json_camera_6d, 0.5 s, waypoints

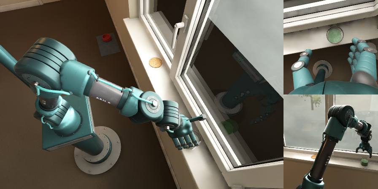R 188 163 681, 43 40 81, 16 85 -51, 112, tips 0 -66 145, 35 64 147, 12 64 146, -12 64 146, -35 64 146. Camera 851, -1 -50 -86
{"arm": {"position": [0.188, 0.163, 0.681], "rotation": [0.887, -0.349, -0.303, 0.159, 0.847, -0.508], "gripper": 0.112, "thumb": [0.000, -0.066, 0.145], "index": [0.035, 0.064, 0.147], "middle": [0.012, 0.064, 0.146], "ring": [-0.012, 0.064, 0.146], "little": [-0.035, 0.064, 0.146]}}

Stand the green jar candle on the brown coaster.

{"arm": {"position": [0.206, 0.193, 0.694], "rotation": [0.882, -0.347, -0.318, 0.149, 0.847, -0.510], "gripper": 0.112, "thumb": [0.000, -0.066, 0.144], "index": [0.035, 0.064, 0.147], "middle": [0.012, 0.064, 0.147], "ring": [-0.012, 0.064, 0.147], "little": [-0.035, 0.064, 0.147]}}
